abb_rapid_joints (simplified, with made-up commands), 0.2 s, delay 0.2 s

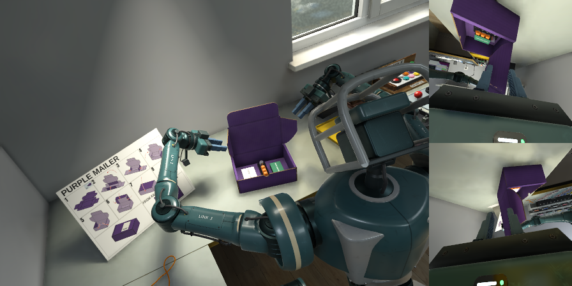R joints 86 23 -68 45 -53 89 -74, 597 -83 973, -14 81 -57, -99 -16 2, 30. L joints 86 60 -76 75 -44 76 -67, 542 264 971, 14 -81 -57, 99 17 0, 35. Torso joints 273. Base. Camera -367 358 1698, 79 -6 -61, -22 -96 -19
T_ROB_R: MoveAbsJ [86.1,23.0,-67.8,45.2,-53.2,89.0,-73.7], v10, fine, tool0;
T_ROB_R: g_MoveTo 30.0;
T_ROB_L: MoveAbsJ [85.9,60.2,-75.9,75.5,-44.2,76.1,-67.4], v10, fine, tool0;
T_ROB_L: g_MoveTo 34.5;
Set_torso [272.9];
Set_base [0.0,0.0,0.0];

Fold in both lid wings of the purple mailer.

T_ROB_R: MoveAbsJ [87.2,19.4,-68.1,38.8,-53.9,90.2,-76.3], v150, fine, tool0;
T_ROB_R: g_MoveTo 51.5;
T_ROB_L: MoveAbsJ [86.1,57.6,-75.8,71.6,-44.6,77.0,-68.2], v80, fine, tool0;
T_ROB_L: g_MoveTo 51.0;
Set_base [-0.1,0.1,0.0];
